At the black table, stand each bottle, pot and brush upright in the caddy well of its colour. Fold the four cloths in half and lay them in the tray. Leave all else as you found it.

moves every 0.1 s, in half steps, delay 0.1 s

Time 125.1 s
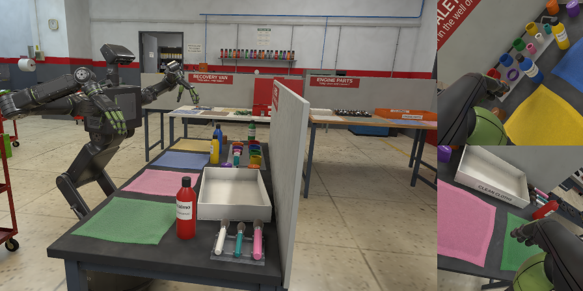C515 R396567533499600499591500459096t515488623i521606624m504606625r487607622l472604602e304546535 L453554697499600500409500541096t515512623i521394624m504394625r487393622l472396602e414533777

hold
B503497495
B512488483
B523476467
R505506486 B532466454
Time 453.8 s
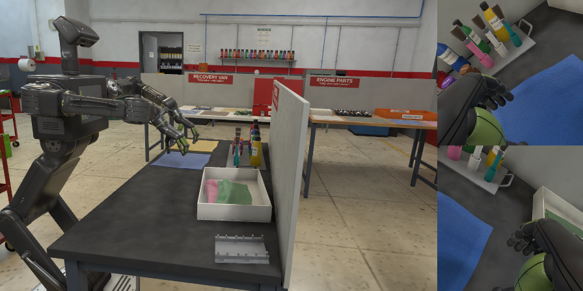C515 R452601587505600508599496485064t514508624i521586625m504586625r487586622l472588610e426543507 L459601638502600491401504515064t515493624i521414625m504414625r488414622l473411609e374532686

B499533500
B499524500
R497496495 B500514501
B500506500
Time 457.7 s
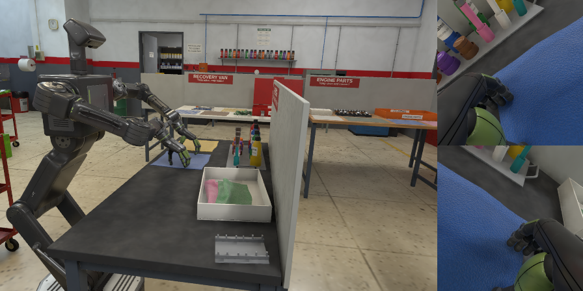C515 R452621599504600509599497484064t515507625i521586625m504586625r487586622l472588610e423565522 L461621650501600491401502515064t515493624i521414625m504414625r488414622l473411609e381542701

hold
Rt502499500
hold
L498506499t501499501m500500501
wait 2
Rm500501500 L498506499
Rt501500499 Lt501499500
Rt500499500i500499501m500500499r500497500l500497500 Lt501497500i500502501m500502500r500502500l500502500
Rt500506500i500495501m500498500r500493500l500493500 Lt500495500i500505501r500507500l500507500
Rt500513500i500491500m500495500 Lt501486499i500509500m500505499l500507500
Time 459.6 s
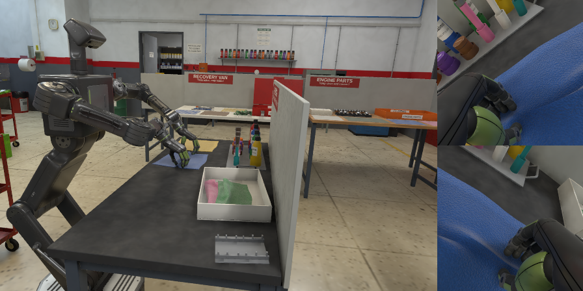C515 R453621599505600508599497484026t516530622i521569624m504573624r488574622l473575609e423565522 L461622650502600491401503516025t516469622i521431624m505428624r488427622l473425610e381542701

Rt499489502i500505501m500503502 L496504499t499514502i500495501
Rt499491501i500502500m500503501 Lt499513501m500497501
Rm500503501 Lt499512501
Rt499493501m500503501 Lt499511501m500497500
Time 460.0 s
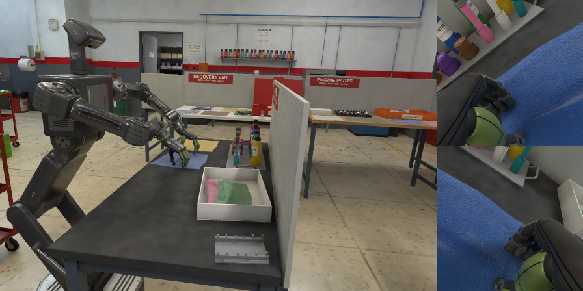C515 R453621599505600509599497484040t516520624i521575625m504574625r488576622l472577609e423565522 L461621650502600491401503516039t515479624i521425625m504426625r488424622l472423610e381542701

Rt499494500m500503501
Rt499495500 Lm500497500
hold
Rt499497500
Rm500504500
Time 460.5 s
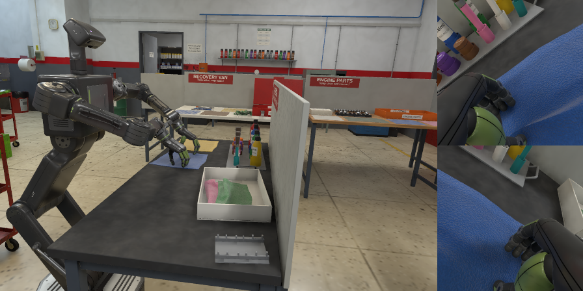C515 R453621599505600509599497484044t515516624i521575625m504575625r488576622l472577609e423565522 L461621650502600491401503516044t515483624i521425625m504424625r488424622l472423610e381542701

R497504497t499498500 Lt500498500i500502500m500501500r500505500l500505500
R497498497 Lt500493499i500504499
R495490497t499493500i500505500m499508501r500505500l500505500 Lt500492499m500502500
R494490500t499492500m499508501 Lr500502500
R492494500t500494500i500507500m500506500r500507500l500507500 Lt500498500i500501500m500502500r500502500l500502500
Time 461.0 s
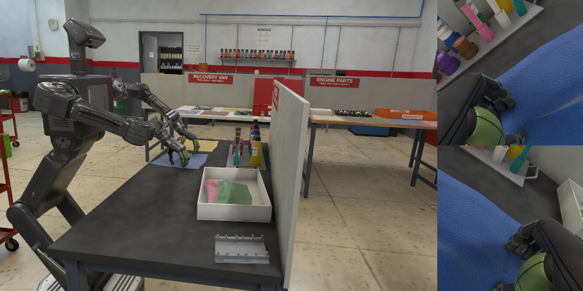C515 R452620599504600508599497484051t514513624i521578625m504581626r488578622l472580609e423565522 L461621650501600491401503516036t515477624i521428625m504425625r488429622l472428610e381542701

R486498502500498498500t501495500i500507500m500505499r500507500l501505500 Lt500501500
R484498502499500496500t501497500i500506500m501503499r500506500 Lr500502500
R486498502 Lt500502501
R488498501l500502500 Li500499501
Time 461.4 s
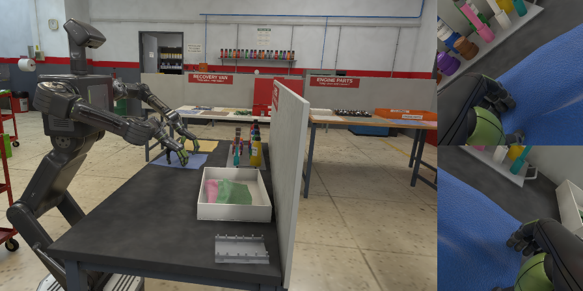C515 R450620600506599508599495484064t515507624i521585625m504587625r487586622l473586609e423565522 L461621650502600491401503516034t516477623i521429625m504426625r488431622l472429610e381542701

R492500500 Ll501501500
R496502499l500502500 Lr500501500
R498504499l500501500 Li500501500l500502500
R500506498 Lm500501501
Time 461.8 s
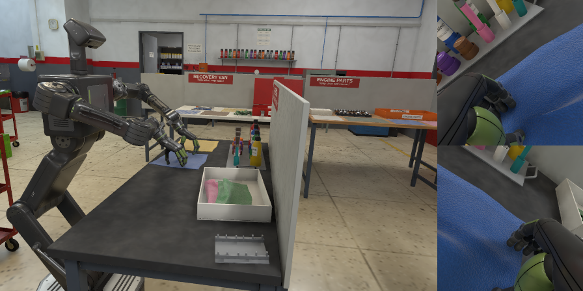C515 R449620600506599508599495484065t515507624i521586625m504587625r487587622l473589609e423565523 L461621650502600491401503516034t516476624i521428626m504426625r488432622l473430610e381542701

R500506500e494512501
R498508499t500501500e490520502 Lr500501500
Re492516502 Li500501500m500501500
hold
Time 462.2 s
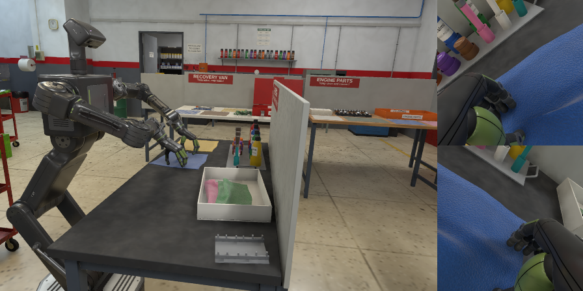C515 R449621600506599508599496484064t514507624i521586625m504587625r487587622l473589609e422567523 L461621650502600491401503516034t516476624i521429625m504427625r488433622l472431610e381542701

Ll500501500
Rt501500501 Lm500501500
Rt501502500r500497500l500497500 L496506499500500500500
Rt501506500i500497500m500499500r500494500l500494500 Lr500499500l500498500
R500508498t501511500i500495500m500497500 Lt499503500i500498500m500499500r500495500l500495500
Rt501515499i500493500m500496500 Lr500493500l501493500
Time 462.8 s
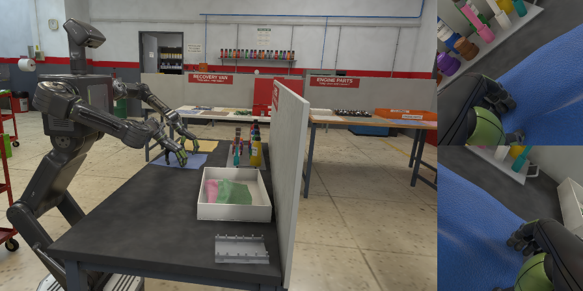C515 R449621600505600509599496484064t514508624i521586625m504587625r487584622l473585610e421568523 L461621650502600491401503516032t516476624i521429625m504428625r488433622l472432610e381542701

Rt501516499i500493500m500495500r500498500l500498500 L498506499t499504501i500498500l501494500
Rt501514499i500493500m500495500r500496500l500497500 Lt499505501m500499500
Rt500508500i500495500m500495500r500494500l500495500
Rt500502500m500495500r500493500l500494500 Lt499506501
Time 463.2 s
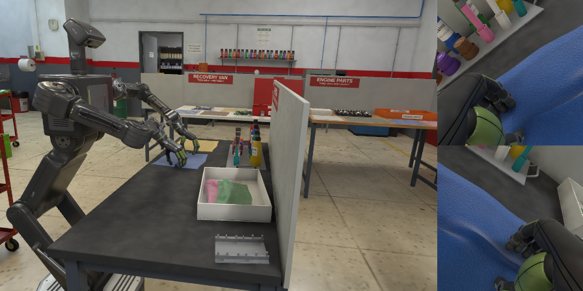C515 R449621600505599509599496484042t516522623i521577625m504582625r487580622l473581609e421568523 L461621650502600491401503516034t515476624i521427625m504427625r488427622l473425610e381542701

Ri500498499m500495500r500494500l500494500 Lm500499501
Rt499498500 Lt499507501
Rt499495501i500501500m500499500r500501500l500501500 Lt499507501m500499501
Rt499492502i500503501m499501501r500505500l500505500 Lt499507501
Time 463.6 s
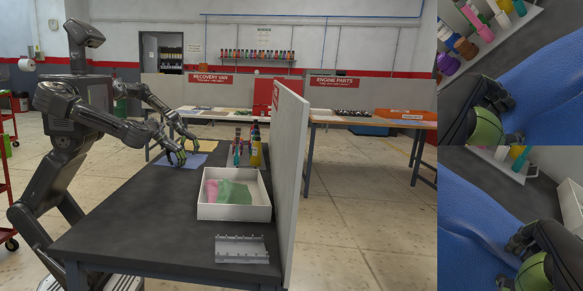C515 R449621600506599508599496484035t516525623i521574625m505577625r488572622l473575609e421568523 L461621650502600491401503516035t515477624i521427625m504427625r488427622l473424610e381542701

Rt499491502i500504501r500506500l500506500 Lt499507501
Rt499490501
Rt499490501m500501500 Lt499507501m500499500
Rt498490501
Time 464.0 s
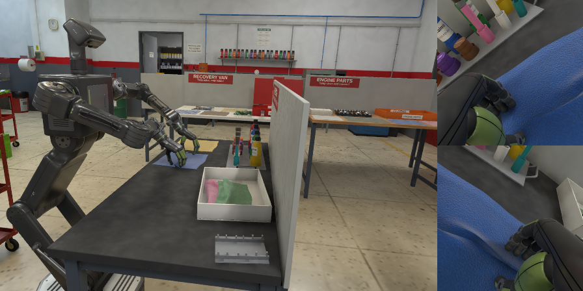C515 R449621600506599509599495484040t516522624i521577626m504577625r487578622l473580609e421568523 L461621650502600491401503516037t515479624i521427625m504427626r488427622l473424610e381542701

Rt498491501m500501500
Rt499501500i500498500m500499500r500494500l500493500
Rt500508499i500496500m500498500
Rt500512498i500494499m500497499
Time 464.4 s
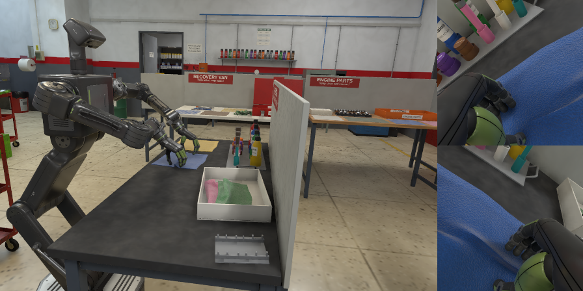C515 R449621600506599509599496484044t516518624i521577626m504577625r487576622l472577609e421568523 L461621650502600491401503516038t515480625i521427625m504426625r488427622l473424610e381542701

Rt500510499
Rt500511498i500495499m500496499r500498500l500498500 Lt500505500
Rt500506499m500496500r500497500
Rt500502500r500497500l500498500
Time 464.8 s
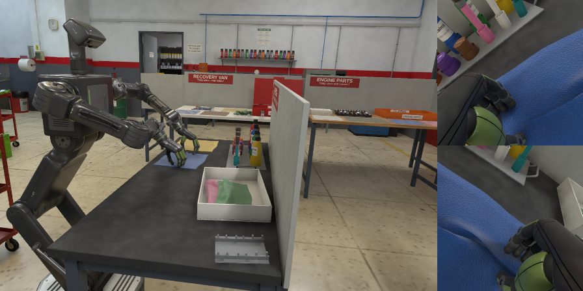C515 R449621600506599508599496484027t516530622i521571625m504574624r488572622l472573609e421568523 L461621650502600491401503516039t515480625i521427625m504426625r488427622l473424610e381542701

Rt499498501m500498501r500497500l500497500
Rt499496501i500500501r500497500
Ri500501501
Rt499495502r500498500l500498500
Rt500500501i500499500m500498501 Lt500498500i500502500m500501500r500506500l500506500
Rt500505499i500496499m500497500 Lt501491499i500506499m500503499
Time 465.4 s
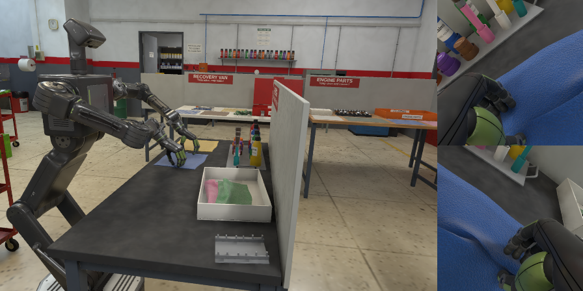C515 R449621600506599508599495484025t516530623i521570625m504571625r488567622l472569609e421568523 L461621650502600491401503516039t515481624i521427625m504426625r488427622l473424610e381542701

R497506497t501512497i500492498m500495499r500498500l500499500 Lt501481496i500510498m500505499
Rt501512496i500492498m500495499r500498500l500498500 L496506499t502472492i500514496m500508498r500503500l500503500
R501506498t501514495i500491498m500495499r500498500 Lt502474491i500513496m500508498r500503500l500503500
Rt500509497m500496500r500498500l500497500 L496504499t501485495i500510498m500508499r500504500l500504500
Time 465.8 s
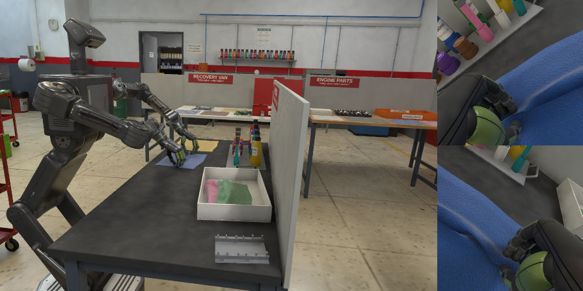C515 R449621600506599508599495484009t517540620i521563624m504566623r488565621l472567609e421568523 L461622650502600491401503516009t517459619i521439623m504433623r488433622l473431610e381542701

Rt500510497i499493498m500496500r500498500 Lr500505500l500505500
Ri499493498l500498500 L494502500500500500500t500493498m500505500
R497504497500500500500t501512495i499491497m500496499r500498500l500498500 Lt501490497i500509498m500506500r500505500l500505500
Ri500490497m500496499r500498500l500497500 L496502499500500500500t500491497i500508498
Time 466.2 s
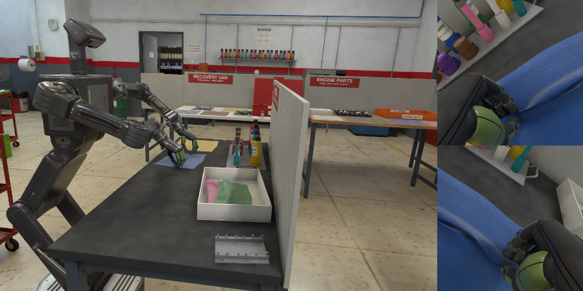C515 R449621600506599508599495484004t517543620i521562624m504563623r488562621l472565609e421568523 L460622650503600491401504516005t517459620i521441624m504437624r488438622l473436610e381542701

R499504496t501515493i500488496m500495499r500498500 Lt501488495i499510497m500506499r500504500l500504500
R499504496500500500500 L494504500t500488496i499510497m500506499r500503500l500503500
Rt501516493i499487496m500495499r500499500 L494504500500500500500t501485494i499512496m500506498
Rt501517492r500499500l500499500 Lm501506498r500502500
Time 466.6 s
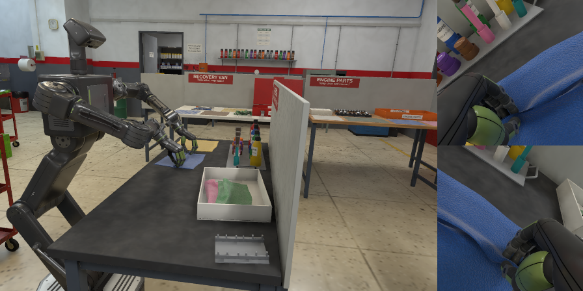C515 R449621600507599508599494484003t517544620i521561624m504561623r488560621l472562609e421568523 L460622650503600491401505516003t517459621i521441624m504439624r488442622l472441610e380541701

R500504498m501494499r500498501 Lt501481492i499514495m501507498r500502500l500502500
Rt501517492i500486496l500498500 L496504499t501481491i499515495
Lt501480491m500507498r500502500
R499506496t501518491i500486495m500494498r500499500 Li500516494l500501499
Rt501519491i499485495m500494498r500498500l501499500 Lt502479490m500508497r500502500l500502500
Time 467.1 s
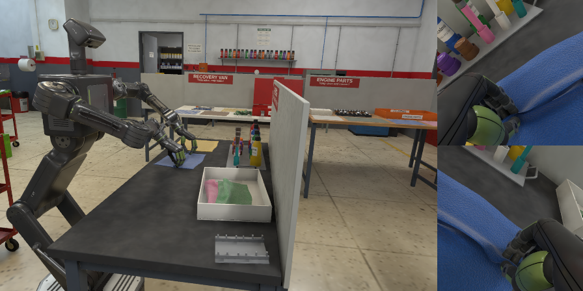C515 R450621600507599508599494484002t518544621i521561625m505560624r488558622l472560609e421568523 L460621650503600491401505516002t517458621i520442625m504441624r488445622l472443609e380541701

Rm500494498 Li500516494
Rl500499500 Ll500501500
Rt501520490m500493498r500499500l500499500
Ri500485494l500499500 Li499517494
Rr500499500l500499500 Lt502478490
Ri500484494 Lr500501500l500501500
R499504496 Lm501508497
R501498496t501521490 Lt502477489i501518493r500502499
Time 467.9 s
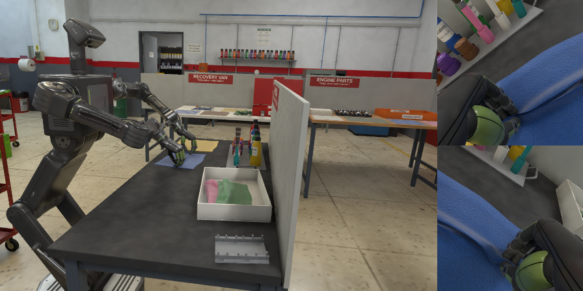C515 R450621600507599508599494484001t517544621i520560625m504559624r488556622l472558609e421568523 L460621650503599491401505516002t516458622i519442625m504442625r488446622l472445609e380541701

R505494497 Lm501509497
R511492495r500499500l500499500 Ll500501500
R515490494m500494498
R515492494r500499500
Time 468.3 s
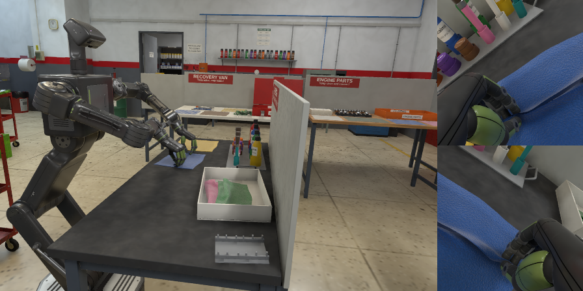C515 R451620600507599508599495484000t518545621i520560625m504557624r488556622l472558609e422567523 L460621650503599491401505516002t518459622i523442626m505442625r488448621l472446609e380541701

R515494496t501521490i500483494
R515496496m501495498r500499500l500499500
R514498497t501518492i500485495m501496498r500501500l500501500
Rt499504498i499493498m500502500r500505500l500505500
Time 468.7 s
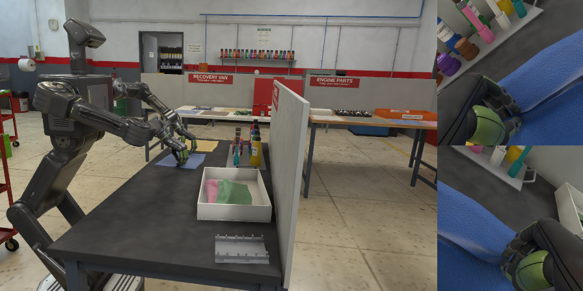C515 R455619599507599508599495484000t518545621i522560625m504557624r488555622l472557609e422565522 L460621650503600491401505516002t518459622i523442626m505442625r488448621l472446609e380541701

Rt498488502i499503500m500508501r500508499l499510500
Rt497482503i499506500m500509501r500508499l500510500
Rt498480503i500508500m500508501r500509500l501508500
Rt499489501i500505500
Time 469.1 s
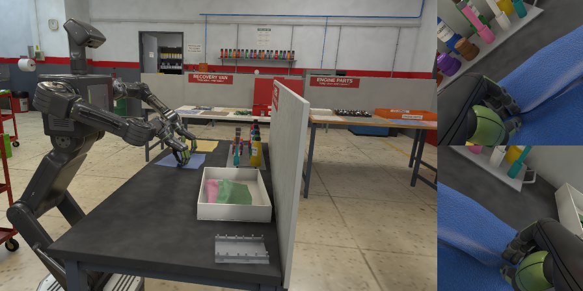C515 R456619599507599508599495484011t516537623i521562625m504563625r488561621l472565609e423565522 L460621650503600491401505516002t518459622i523442626m505442625r488448621l472446609e380541701

Rm500501500
Rt500501500r500501500l500501500
R498496499t500495500i500505500m500505500r500506500l500506500
R496494499
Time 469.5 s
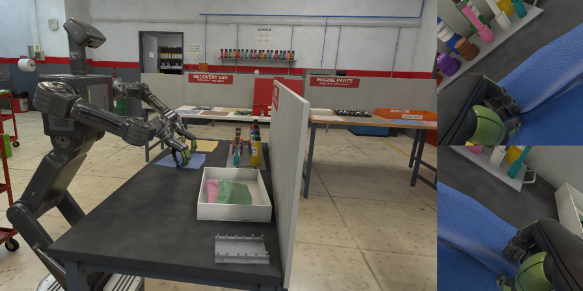C515 R456619599507599508599495484026t515526624i521567625m504567625r488568621l473569609e423565522 L460621650503600491401505516002t518459622i523442626m505442625r488448621l472446609e380541701

R492492500t500488500i500511500m500512500r500511500l500511500
R488490501t500491500r500508500
R486490502t500492500i500508500m500508500r500508500l500508500
R485490500
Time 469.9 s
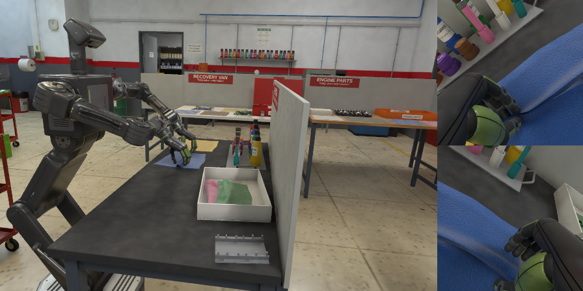C515 R454618599507599508599495484046t515517624i521577625m504577625r488578621l473580610e423565522 L460621650503600491401505516002t518459622i523442626m505442625r488448621l472446609e380541701

R487492499m500502500
R492494500i500501500
hold
hold
